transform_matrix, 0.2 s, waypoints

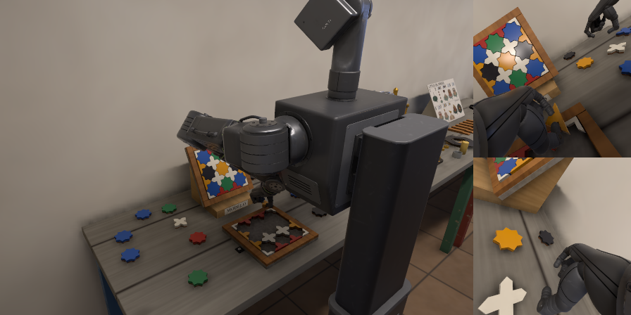R 543 -322 46, 0 0 -100, 82 57 0, 24, tips 14 14 90, 13 65 92, 6 36 62, -8 34 55, -18 32 50. L 355 -60 51, 1 -19 -98, -100 -6 0, 7, tips 14 -25 91, 15 -50 93, 6 -38 53, -8 -36 47, -18 -35 43. Base. Camera -377 618 695, 73 -55 -41, -60 -80 0
right matrix: -0.570 0.822 -0.005 0.543 0.822 0.570 0.000 -0.322 0.003 -0.004 -1.000 0.046; gripper: 0.024; thumb: 0.014 0.014 0.090; index: 0.013 0.065 0.092; middle: 0.006 0.036 0.062; ring: -0.008 0.034 0.055; little: -0.018 0.032 0.050
left matrix: 0.062 -0.998 0.014 0.355 -0.979 -0.063 -0.195 -0.060 0.195 -0.001 -0.981 0.051; gripper: 0.007; thumb: 0.014 -0.025 0.091; index: 0.015 -0.050 0.093; middle: 0.006 -0.038 0.053; ring: -0.008 -0.036 0.047; little: -0.018 -0.035 0.043
base: 0.000 0.000 0.000

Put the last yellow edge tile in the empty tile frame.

right thumb: 0.014 0.014 0.091; middle: 0.006 0.037 0.061; little: -0.017 0.032 0.049
left matrix: 0.006 -1.000 0.002 0.355 -0.979 -0.006 -0.202 -0.079 0.202 -0.001 -0.979 0.048; gripper: 0.000; thumb: 0.015 -0.032 0.088; index: 0.017 -0.042 0.089; ring: -0.008 -0.035 0.048
